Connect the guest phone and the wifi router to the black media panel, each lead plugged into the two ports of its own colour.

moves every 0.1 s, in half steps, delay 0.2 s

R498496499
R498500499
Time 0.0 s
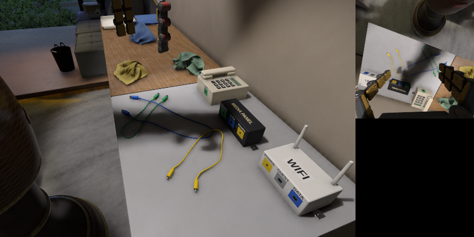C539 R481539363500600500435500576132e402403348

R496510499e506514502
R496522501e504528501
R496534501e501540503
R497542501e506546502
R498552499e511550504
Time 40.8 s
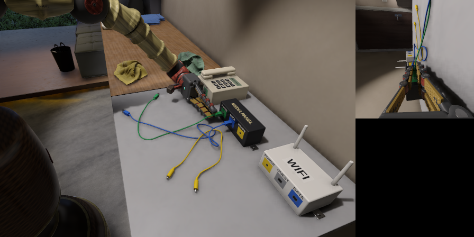C539 R531606391546514412492599511010e439526405

R508498500496494499500
R508498500494496498500
R508498500496496499500
R508498500496496499500
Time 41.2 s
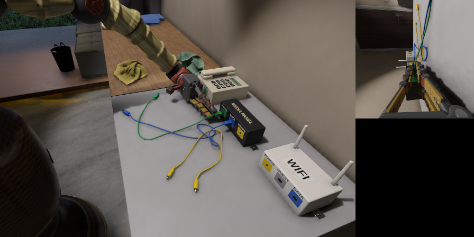C539 R531606391546511412493599509010e439526405

hold
hold
R509496499
R515496500502498501500
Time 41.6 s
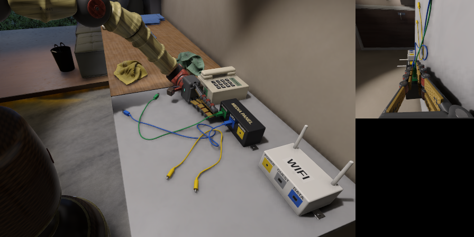C539 R532606391547508412494600506010e439528405

R520498502
R522498503
R520498502
hold
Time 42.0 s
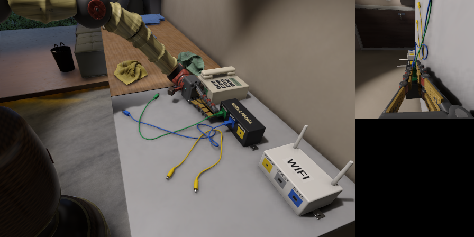C539 R532606391547509412493600506010e440529405

hold
R518498497
R518498495
R518496502
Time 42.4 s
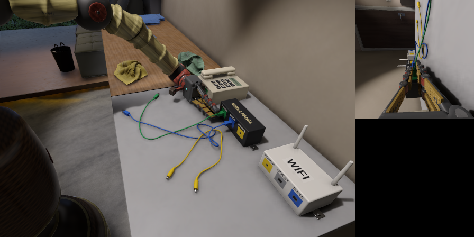C539 R533606392546508412494600506010e440530405

R517496505
R520496504
R521496500
hold
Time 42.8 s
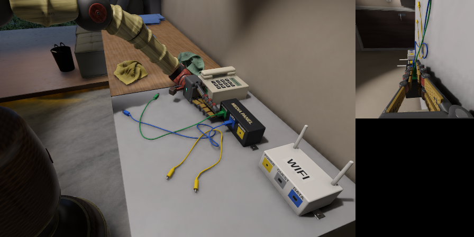C539 R533606392546508411494600506010e441531405

hold
R521498498
R521498498
R523496501
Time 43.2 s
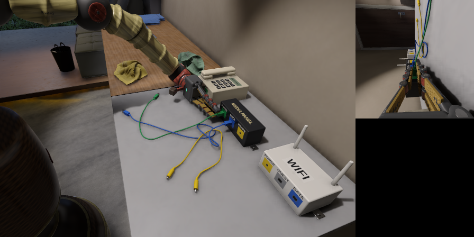C539 R534606392548508413494600506011e440530405

R518496502
R508496500
R503498499
R501496498
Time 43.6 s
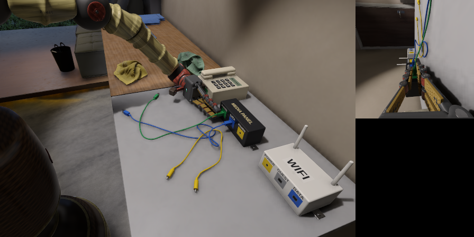C539 R534606392549509413493600506011e440529405

hold
hold
hold
hold
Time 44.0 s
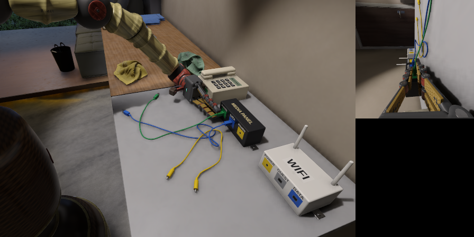C539 R534606392548509413493600506010e440529405

R501498498500500500500
hold
hold
hold
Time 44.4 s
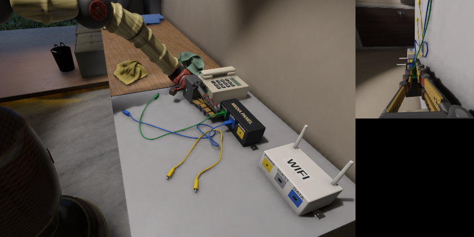C539 R534606392548509413493600506010e440529405

R505498497
R509498499502500501519
hold
R507498498
hold
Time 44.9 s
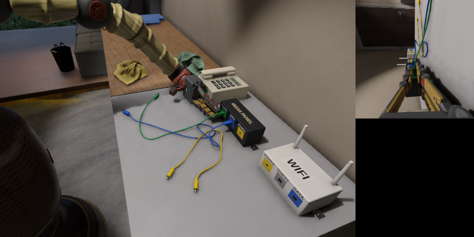C539 R534606392548509413493600506010e440529405

hold
hold
hold
hold
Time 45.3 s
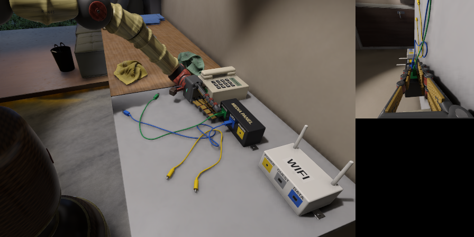C539 R534607392548509413493600507025e440529405

hold
R495490517502500501500
R483484535505498504500
R467476546513496512500
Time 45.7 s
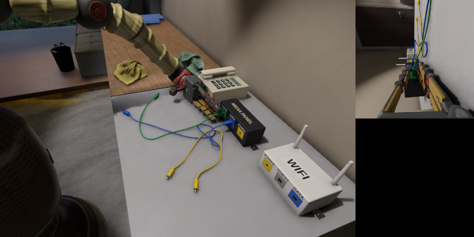C539 R534607392548509413493600507028e440529405

R455468545521494519500
R445462535526492525500
R440464532529490528500
R439468527529488528500
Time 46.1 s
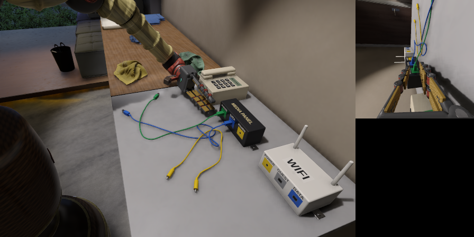C539 R528602401550523416483597516030e435519407

R437468527529488528500
R437470522529486528500
R437472522530486526500
R435478522530484524500
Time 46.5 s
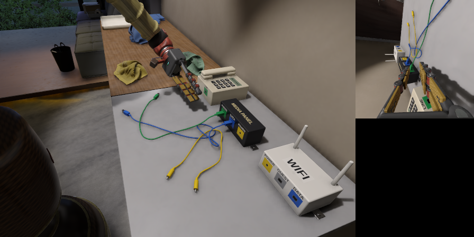C539 R515596407551548428463587532030e425495404

R437482522530482524500
R435486522530482524500
R435490522530482524500
R435498522531480522500
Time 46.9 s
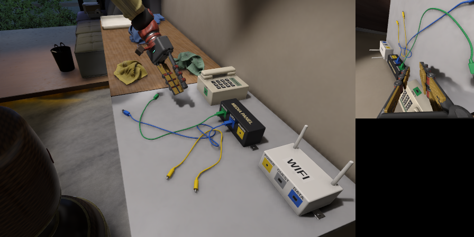C539 R502593412549569447445572542030e413476395

R437504520531478520500
R437508520532478518500
R438510518530478518500
R440514519531478516500
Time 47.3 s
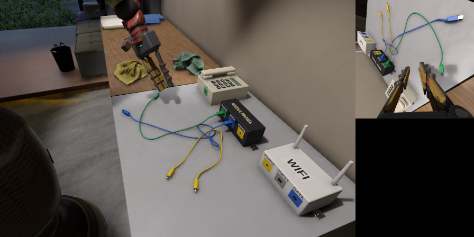C539 R488593417545584470429554546030e404464385

R444516518529478513500
R454518515526482510500
R467520511519486508500
R484520505511492505500
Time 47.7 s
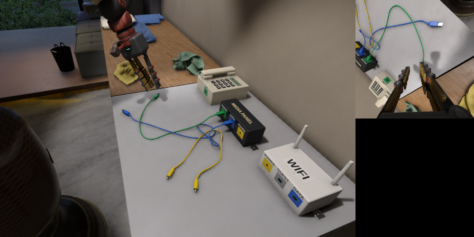C539 R476596421539592495418537543030e397457377

R497514501505496504500
R503506499
R501500496
hold
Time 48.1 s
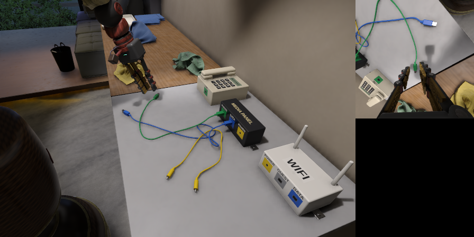C539 R474600423536593503414532541030e397456375

hold
R501498498
hold
hold
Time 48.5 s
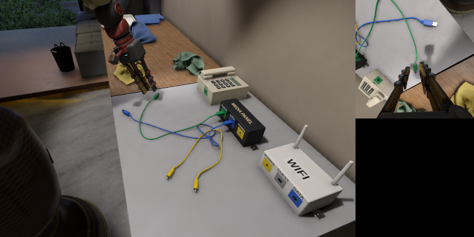C539 R473600422536593503414532541030e397456375

hold
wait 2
R501500496503500509500
R506506494509500519500
R513510491513498527500
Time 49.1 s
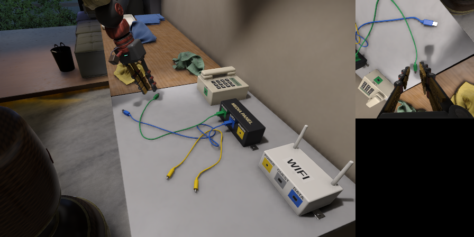C539 R474601423536593503414531541030e397457375

R515512492514498529500
R514510494515498532500
R512510495517498533500
R509510497517498533500
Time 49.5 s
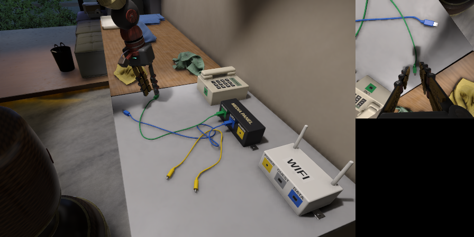C539 R476603421517598511410511542030e406456374

R509512499516498530500
R506514502511498520500
R501518503505500510500
R497512501
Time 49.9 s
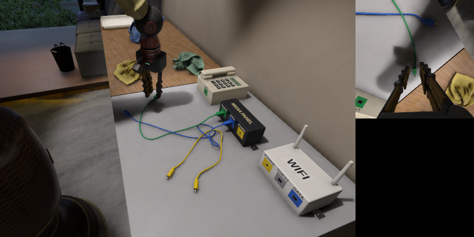C539 R478606421495597522410487541030e417461372

R496506501
hold
R498500499
hold
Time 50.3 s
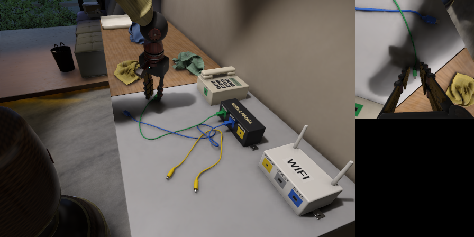C539 R478609421493597523410484541030e420464373

hold
hold
R499498497
R499500497500500500481
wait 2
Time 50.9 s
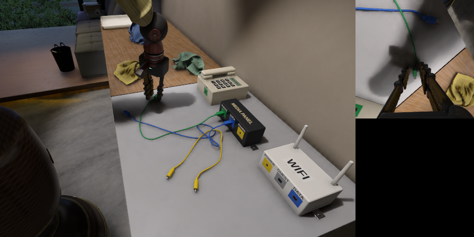C539 R478609421493597523410484541030e420465373

hold
hold
hold
hold
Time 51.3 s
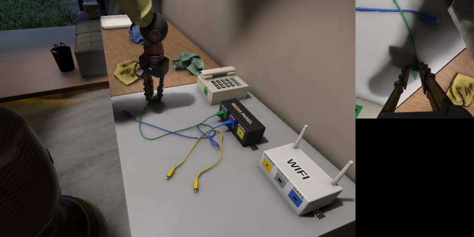C539 R478610421493597523410484541027e421465373

hold
R498496499500500500497
hold
R499496497500500500494
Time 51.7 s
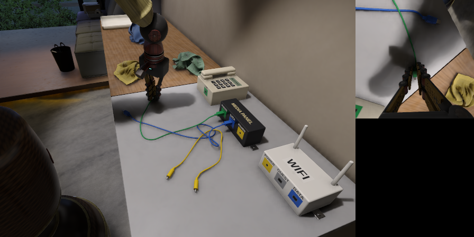C539 R478610421493597523410484541012e421465373

R499498497500500500494
R499498497500500500494
hold
R500496500
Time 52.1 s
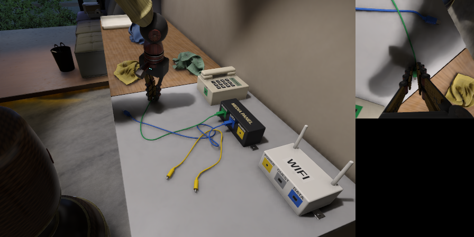C539 R478610421493597523410484541011e421465373

hold
hold
hold
R498482499497502497500
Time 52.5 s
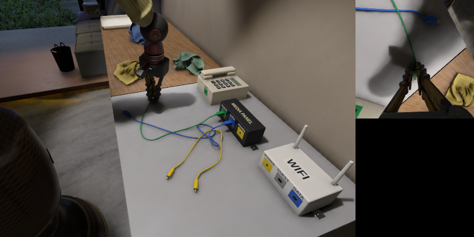C539 R478610421493597523410484541010e421465373

R498468499493504496500
R499460502483508493500
R501466503474512490500
R510470503469514486500
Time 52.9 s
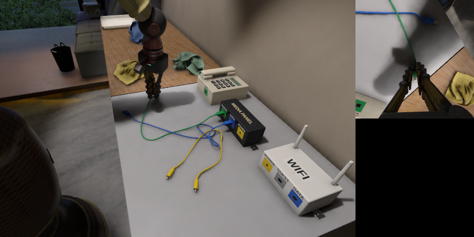C539 R478606421495598520411487543010e418463373

R518472503467514484500
R520476502467516484500
R522478503468516482500
R525482501468516482500
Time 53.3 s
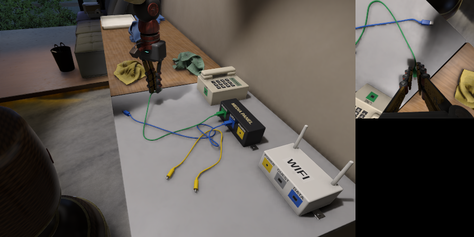C539 R481600422506600498415506552010e414460378

R527484500469514480500
R529488501469514478500
R529490501469514478500
R527492500470514476500
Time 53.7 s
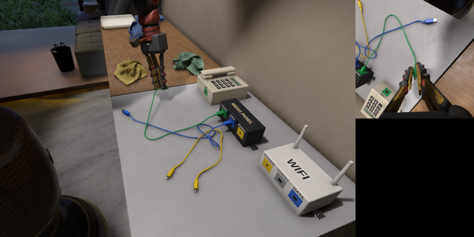C539 R486597423517595476423528558010e413463386

R530496499470514476500
R530500497472514475500
R530502497472512475500
R530506499472512475500
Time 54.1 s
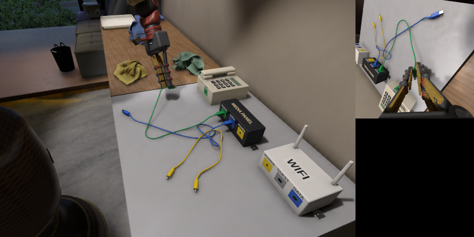C539 R492596423528584454436552556010e414471396

R528508498470512474500
R528512496471510472500
R528514496473508473500
R528516498473508473500
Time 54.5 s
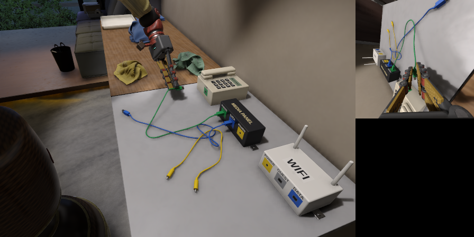C539 R499598423536568436452573549010e418483406

R528516498473508473500
R528518498473506471500
R528518498473506471500
R528516498475504471500
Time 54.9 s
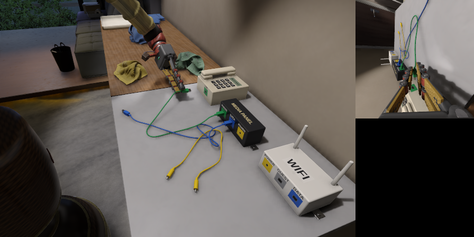C539 R505601423543546422470588536010e422499415

R528514498477504472500
R523510499480502477500
R521508500484502483500
R516504503491500489500
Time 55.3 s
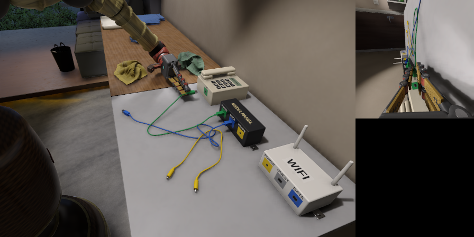C539 R510605424546524415490597521010e426518421

R512502502
R508500500
hold
hold
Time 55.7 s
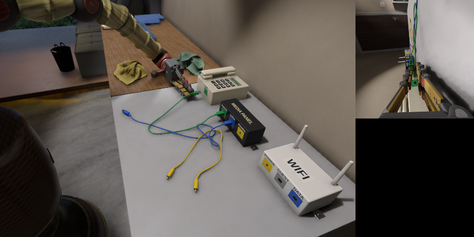C539 R514606425547515413496599515010e427529423

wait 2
R505496497499500504500
R511494499496502505500
R516494501494502505500
R515496500494502505500
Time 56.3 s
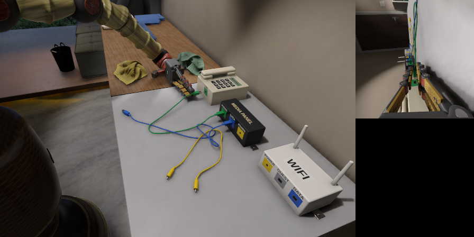C539 R514606425547516413495599515010e428529423

R513496500495500503500
R511496499
R510496501
R508496500
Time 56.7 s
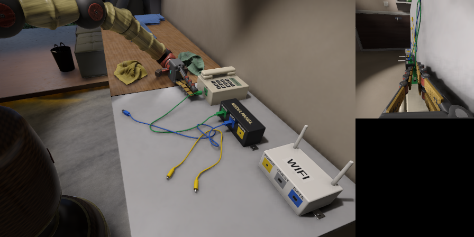C539 R517606425545514412492599512010e430534423

R506496500
R507496498
R507496498
hold
